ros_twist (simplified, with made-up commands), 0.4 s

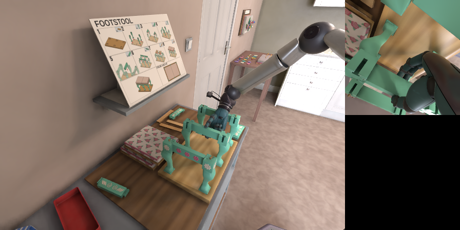R 578 -128 182, 30 95 -2, -2 -2 -100, 34, tips 14 19 124, 23 67 125, 6 67 125, -10 43 56, -22 42 51. Base. Camera 506 487 659, 30 -78 -55, -93 -36 1

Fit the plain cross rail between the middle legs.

twist: {linear: {x: 0.003, y: 0.001, z: 0.017}, angular: {x: 0.01, y: -0.01, z: 0.00}}
gripper: {position: 0.032}
thumb: {thumb_x: -0.003, thumb_y: -0.054, thumb_z: 0.011}
index: {index_x: 0.002, index_y: 0.015, index_z: 0.004}
middle: {middle_x: 0.000, middle_y: 0.017, middle_z: 0.005}
ring: {ring_x: 0.000, ring_y: 0.000, ring_z: 0.000}
little: {little_x: 0.000, little_y: 0.000, little_z: 0.000}
cmd_vel: {linear: {x: 0.000, y: 0.000}, angular: {z: 0.000}}
